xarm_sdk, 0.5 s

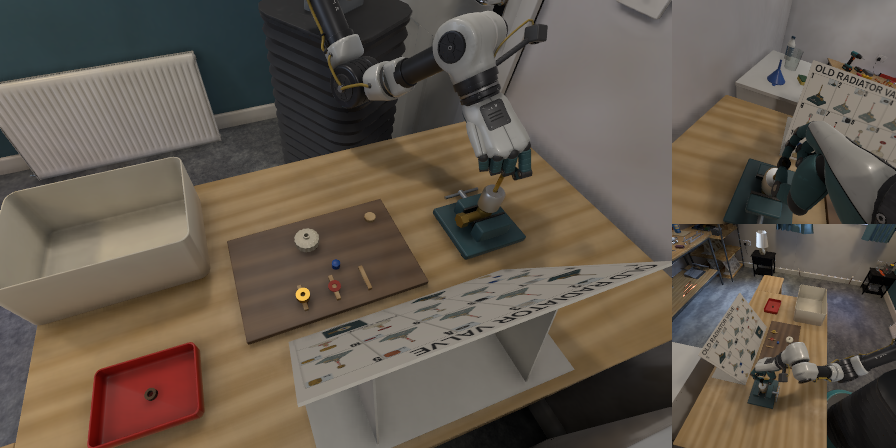R 627 -296 166, 24 25 -94, 80 -60 4, 5, tips 18 32 106, 19 60 108, 7 45 62, -10 43 55, -22 42 51. Base. Camera 696 -821 584, -41 46 -79, 76 66 -1
arm.set_servo_cartesian([627.2, -295.9, 166.2, 177.7, -20.1, 53.7])
arm.set_gripper_position(48)
arm.move_thumb(18.2, 32.1, 106.3)
arm.move_index(19.3, 60.3, 108.0)
arm.move_middle(6.6, 44.9, 62.4)
arm.move_ring(-10.1, 43.2, 55.4)
arm.move_little(-21.8, 41.8, 50.6)
base.move(0.0, 0.0, 0.0)

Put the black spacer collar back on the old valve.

arm.set_servo_cartesian([627.3, -295.6, 119.6, 177.7, -20.1, 53.6])
arm.set_gripper_position(0)
arm.move_thumb(18.6, 37.5, 103.6)
arm.move_index(20.1, 52.5, 104.2)
arm.move_middle(6.6, 44.9, 62.3)
arm.move_ring(-10.2, 43.5, 55.2)
arm.move_little(-21.1, 40.9, 51.2)
base.move(0.1, 0.0, 0.0)
